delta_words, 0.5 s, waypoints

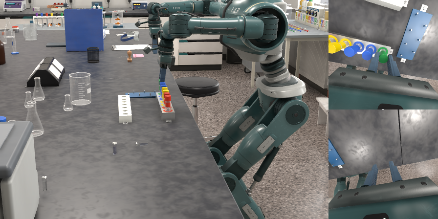R -47 451 2495, 1 100 0, -10 0 100, 33. L -11 519 2126, -12 99 -1, -10 0 99, 24. Base. Camera 613, 0 29 96, 100 0 0

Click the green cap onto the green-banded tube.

R right 0 tipaway 0 L down 2 tipaway 0 open 15 B500500500
